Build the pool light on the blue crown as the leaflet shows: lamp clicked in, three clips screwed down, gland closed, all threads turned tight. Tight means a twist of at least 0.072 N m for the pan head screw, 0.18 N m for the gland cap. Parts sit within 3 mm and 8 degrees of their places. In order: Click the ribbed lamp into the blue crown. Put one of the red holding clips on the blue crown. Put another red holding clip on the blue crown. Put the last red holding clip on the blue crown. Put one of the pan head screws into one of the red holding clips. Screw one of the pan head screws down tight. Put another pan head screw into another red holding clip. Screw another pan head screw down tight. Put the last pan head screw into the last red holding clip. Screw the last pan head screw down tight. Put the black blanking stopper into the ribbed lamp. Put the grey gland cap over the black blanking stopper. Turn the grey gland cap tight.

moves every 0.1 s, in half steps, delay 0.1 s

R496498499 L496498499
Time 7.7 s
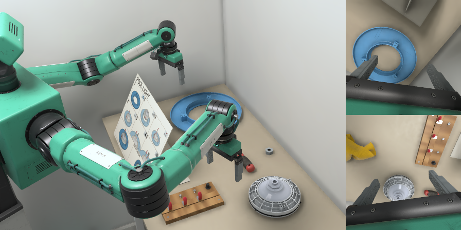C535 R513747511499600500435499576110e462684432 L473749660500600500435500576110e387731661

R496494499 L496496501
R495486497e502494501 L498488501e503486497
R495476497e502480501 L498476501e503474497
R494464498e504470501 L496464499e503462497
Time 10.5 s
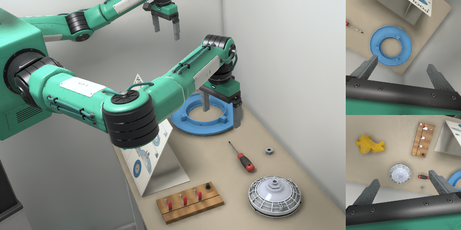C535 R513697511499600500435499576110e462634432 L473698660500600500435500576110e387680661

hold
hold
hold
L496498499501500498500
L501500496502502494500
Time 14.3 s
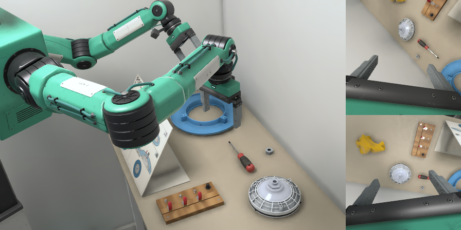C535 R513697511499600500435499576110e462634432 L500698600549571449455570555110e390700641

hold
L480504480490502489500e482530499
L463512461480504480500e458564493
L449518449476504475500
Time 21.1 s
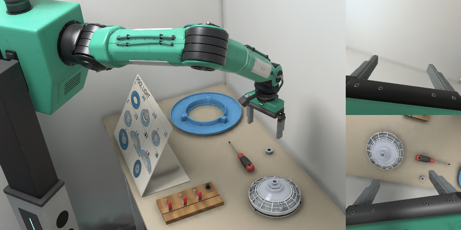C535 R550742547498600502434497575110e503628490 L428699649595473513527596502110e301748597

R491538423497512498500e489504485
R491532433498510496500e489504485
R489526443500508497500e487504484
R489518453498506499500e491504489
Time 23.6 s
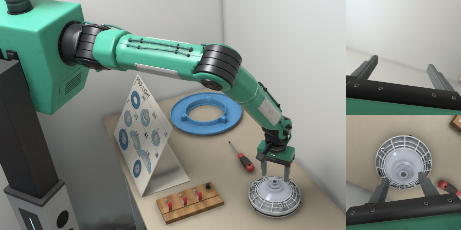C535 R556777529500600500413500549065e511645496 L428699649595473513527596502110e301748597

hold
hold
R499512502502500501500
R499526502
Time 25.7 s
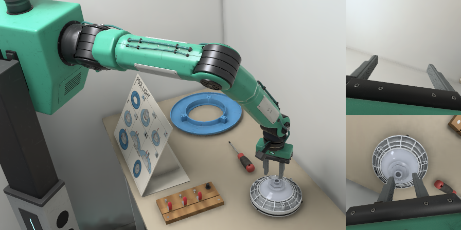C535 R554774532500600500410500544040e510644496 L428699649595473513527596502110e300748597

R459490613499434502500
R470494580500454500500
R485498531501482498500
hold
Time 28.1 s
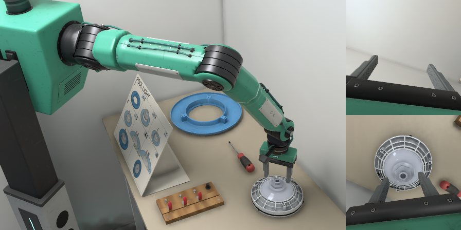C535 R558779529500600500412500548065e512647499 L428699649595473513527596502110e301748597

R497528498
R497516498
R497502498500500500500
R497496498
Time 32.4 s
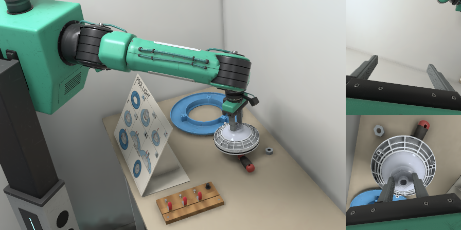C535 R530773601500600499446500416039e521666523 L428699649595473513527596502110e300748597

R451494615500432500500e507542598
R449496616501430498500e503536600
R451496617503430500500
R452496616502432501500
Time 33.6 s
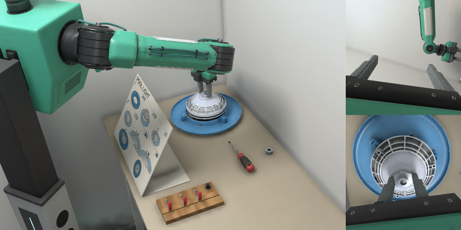C535 R505775664500600500566500424039e516684578 L428699649595473513527596502110e301748597

hold
R494496498503500502500
R494496498505500506500e503498492
R494498498507500507500e503498492
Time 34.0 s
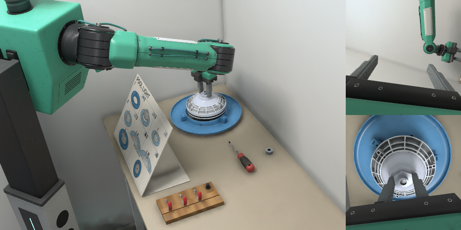C535 R505775664499600501566501425039e516684577 L428699649595473513527596502110e301748597

R494498498508500506500
R494504498505500503500
R497508498
R501504496
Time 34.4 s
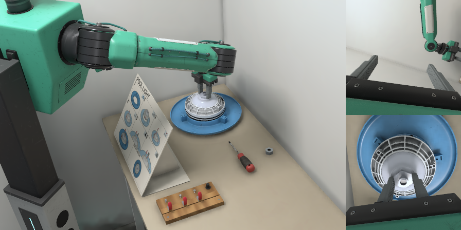C535 R504777663495600506566508425039e517684575 L428699649595473513527596502110e301748597

R503498492
R504496491
R501498491
R501500496498500499500
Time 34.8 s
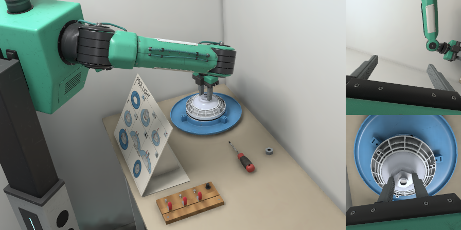C535 R505778662494600506566508425039e517684574 L428699649595473513527596502110e301748597

R498502499497500498500
R494504501495500497500
R493506503495500494500
R493506503493500493500
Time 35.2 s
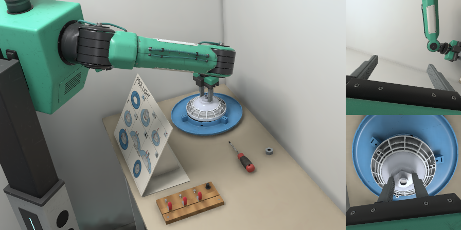C535 R506780662496600504566506425039e516685575 L428699649595473513527596502110e301748597

R495504504493500493500
hold
R494494501
hold
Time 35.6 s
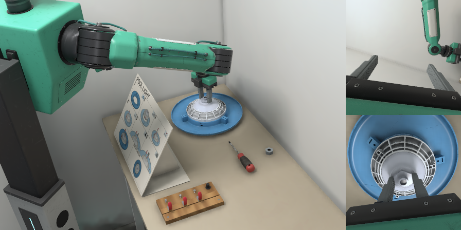C535 R505782663500600499566499425039e515686579 L428699649595473513527596502110e301748597

hold
R498504499
R497514500
R496516499
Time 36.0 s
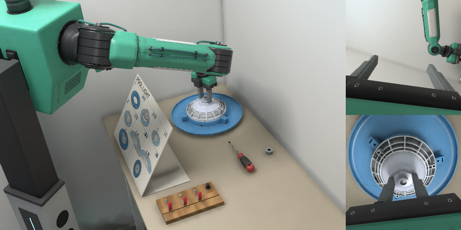C535 R505783663500600500566500425039e515686579 L428699649595473513527596502110e301748597

R497512498
R497516498
R497524498
R497532498
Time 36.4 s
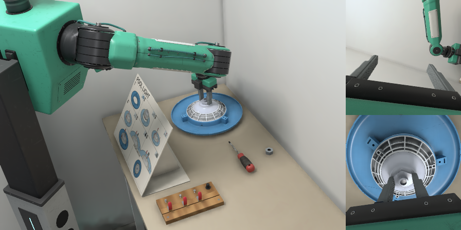C535 R505785663500600500566500425039e514688580 L427699648595473513527596502110e301748597

R497538498
hold
R497536498
hold
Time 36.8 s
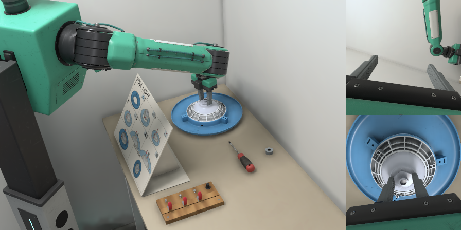C535 R505785663500600500566500425039e513688581 L427699648595473513527596502110e301748598

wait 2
R497534498
R497524498
R497510498
R497496498
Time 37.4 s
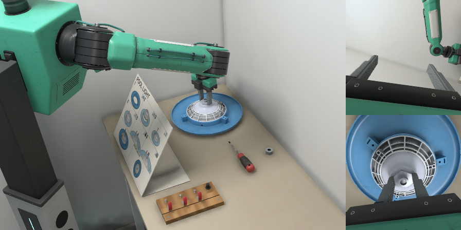C535 R505785663500600500566500425039e513688580 L427699648595473513527596502110e301748597

R496484499
R496482499
R494482498
hold
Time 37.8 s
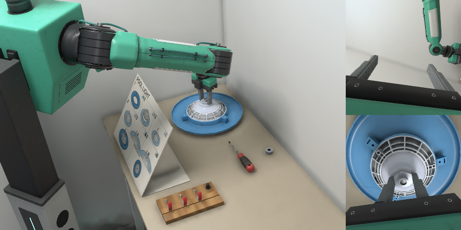C535 R505784663500600499566500425039e514688580 L428699649595473513527596502110e301748597

hold
hold
hold
hold
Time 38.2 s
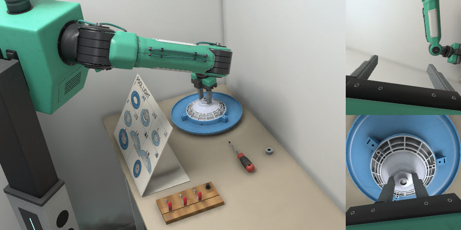C535 R505783663500600500566500425039e514687579 L428699649595473513527596502110e301748597

hold
R497498498
R497506498
Re496500512
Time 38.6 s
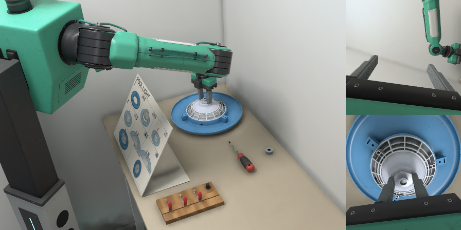C535 R505784663500600500566500425039e514687579 L428699649595473513527596502110e301748597

hold
hold
R497500500500500500513
hold
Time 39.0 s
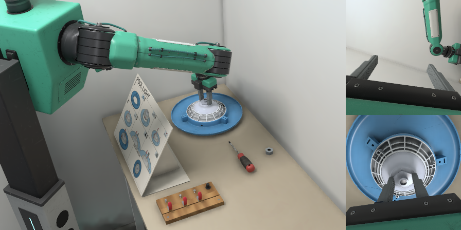C535 R505785663500600500566500425039e514688580 L428699649595473513527596502110e301748597

hold
hold
R498496496
R499474492
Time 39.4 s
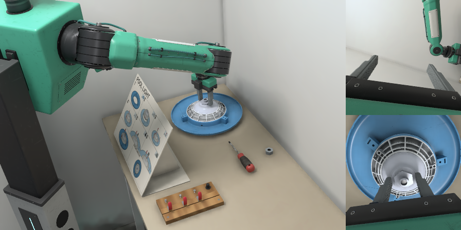C535 R505785663500600500566500425052e514688580 L428699649595473513527596502110e301748597

R499452480
R503458441
R506480399e532470417
R510494372
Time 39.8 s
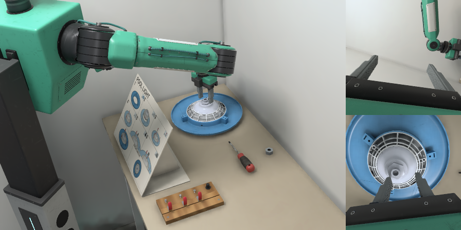C535 R505778655500600500566500425052e517684573 L428699649595473513527596502110e301748597

R512498369
R512500366
R509502369
R509500369
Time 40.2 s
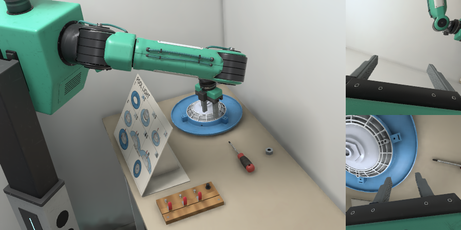C535 R508778627500600500566500425052e522677550 L428699648595473513527596502110e301748597

R509500369498502499500
R512500369495506497500
R511500368493512495500
R509500369492516494500
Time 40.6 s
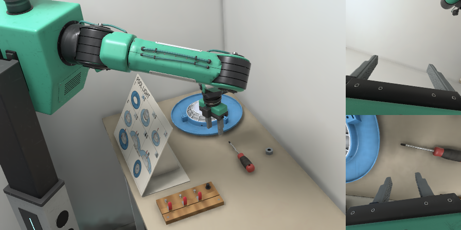C535 R511778599502600498564498423052e522669528 L428699649595473513527596502110e301748597

R507500365490516493500
R502500366490516493500
R497500366492516494500
R491500368491518496500
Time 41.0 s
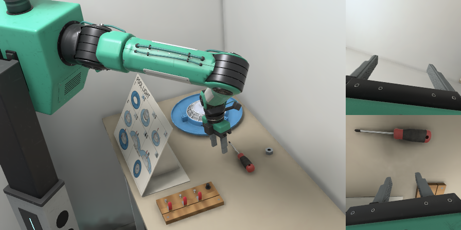C535 R513779571506599492554490416052e518660511 L428699649595473513527596502110e301748597

R481500368489518495500
R465500372489516495500
R448500380489516495500
R427500399491516496500
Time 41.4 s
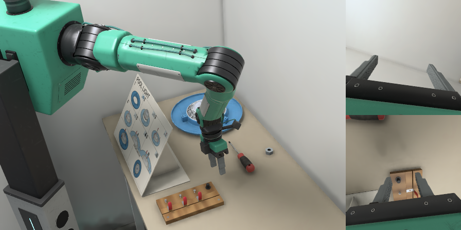C535 R508779544507598484543482411052e513650501 L428699649595473513527596502110e301748597

R415502423492516494500
R429510452493512495500
R451516472496508499500
R475514487497504500500
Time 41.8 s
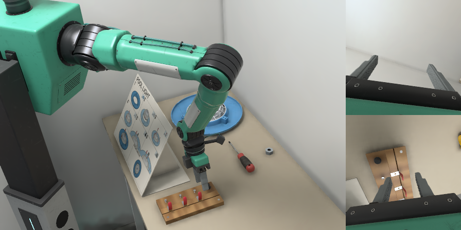C535 R493781529509597478533476409052e512647499 L428699649595473513527596502110e301748597

R491504496
hold
hold
R496514499500498500474
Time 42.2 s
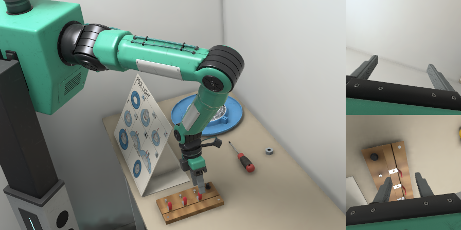C535 R491782528508597477532475408052e513649500 L428699649595473513527596502110e301748597

R493528500502496501500
R495534497
R499528494
R500516497
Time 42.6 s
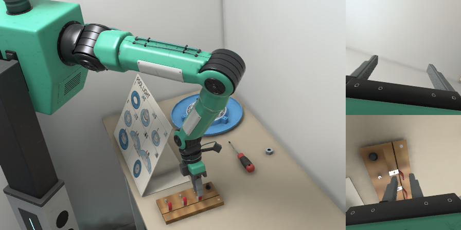C535 R490788528508597478534476409026e514653502 L428699649595473513527596502110e301748597

R498504499
hold
hold
R498498499500500500474
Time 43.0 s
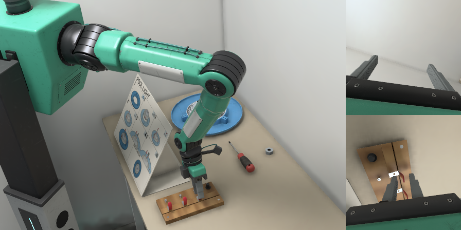C535 R491789528508597478534476409026e514655503 L428699649595473513527596502110e301748597

hold
hold
hold
R497494500
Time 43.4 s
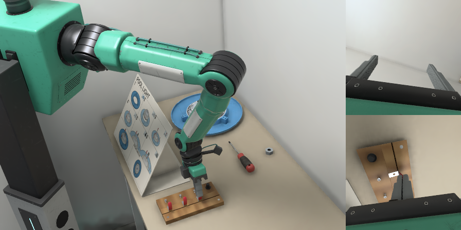C535 R491789528508597478534476409001e514655503 L428699649595473513527596502110e301748597

R497470500
R502444504
R526438526e483458468
R552448554
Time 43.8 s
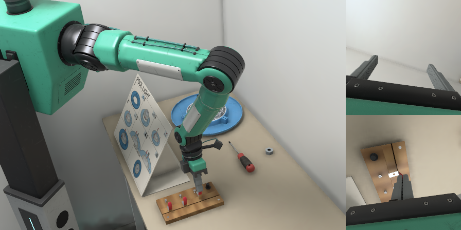C535 R492782529508597477534476409001e513650500 L428699649595473513527596502110e301748597

R566468584500498500500
R565486602498496499500
R554494617498492499500
R543494626498488499500
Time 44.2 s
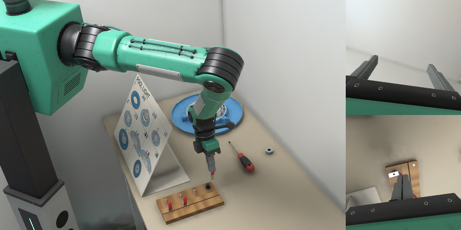C535 R505777547509597477535476410001e513650500 L428699649595473513527596502110e301749597

R533494626498484499500e529554570
R526494626498482499500e528552579
R523492627500482497500e524548583
R520494627500482497500
